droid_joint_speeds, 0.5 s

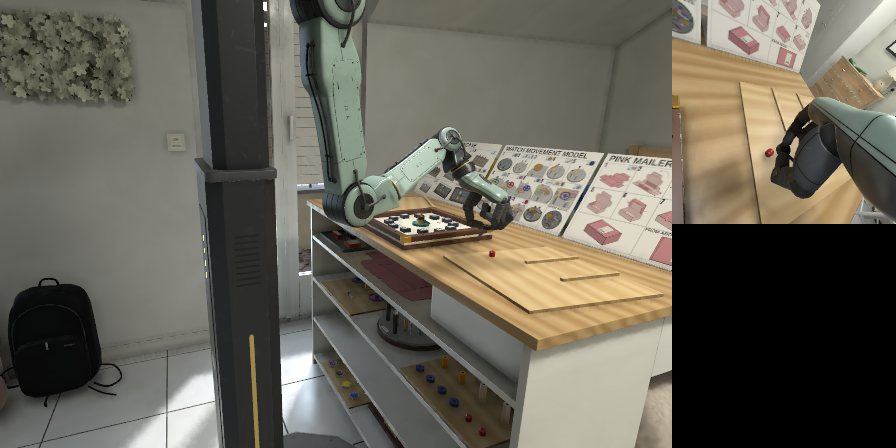R joints -15 3 114 -33 -97 53, 545 18 78, 0 -1 -100, 67 -74 1, 6, tips 23 38 128, 24 72 130, 8 54 76, -13 51 68. Torso joints 725. Base. Camera -231 -804 371, 37 90 -25, 93 -38 0

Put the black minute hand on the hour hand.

[-0.08, -0.08, 0.13, 0.84, 0.45, -1.39, 1.00, 0.000, 0.000, 0.000, 0.000, 0.000, 0.000, 0.000, 0.000, 0.000, 0.000, 0.000, 0.000, 0.000, 0.000, 0.000, 0.000]
